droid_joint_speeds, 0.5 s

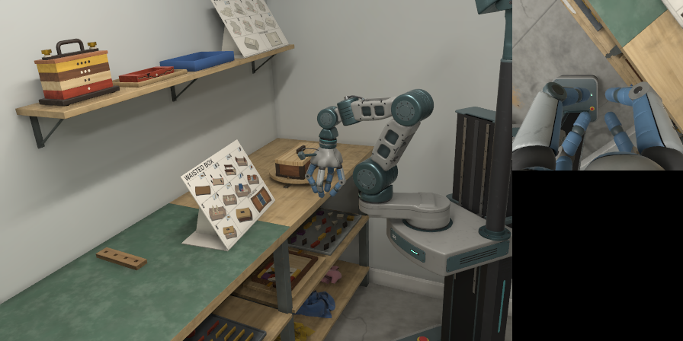R joints 34 28 -35 144 -16 68 88, 321 -224 149, 12 0 -99, -70 -71 -8, 40, tips 0 -30 158, 30 0 157, 0 30 158, -29 0 158. Torso joints 578. Base. Camera 985 1164 817, -27 -90 -35, -94 32 -9

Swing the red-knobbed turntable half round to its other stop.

[-0.01, 0.00, 0.01, -0.01, 0.01, 0.00, 0.00, 0.75, 0.000, 0.000, 0.000, 0.000, 0.000, 0.000, 0.000, 0.000, 0.000, 0.000, 0.000, 0.000, 0.000, -0.270, 0.036, -0.556]
